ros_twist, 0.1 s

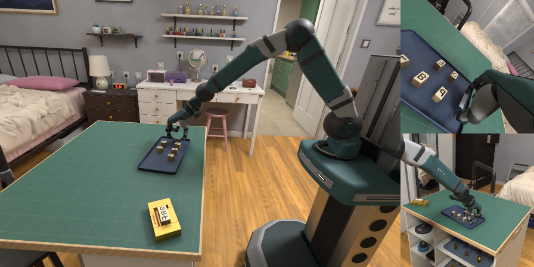R 645 -171 28, -1 -3 -100, 96 -27 0, 28, tips 15 17 124, 15 76 126, 6 44 74. Camera 593 644 428, -5 -91 -42, -100 4 4

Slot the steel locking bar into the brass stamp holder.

twist: {linear: {x: 0.010, y: 0.011, z: -0.011}, angular: {x: 0.00, y: 0.00, z: 0.00}}
gripper: {position: 0.020}
thumb: {thumb_x: 0.000, thumb_y: 0.000, thumb_z: 0.000}
index: {index_x: 0.000, index_y: 0.000, index_z: 0.000}
middle: {middle_x: 0.000, middle_y: 0.000, middle_z: 0.000}
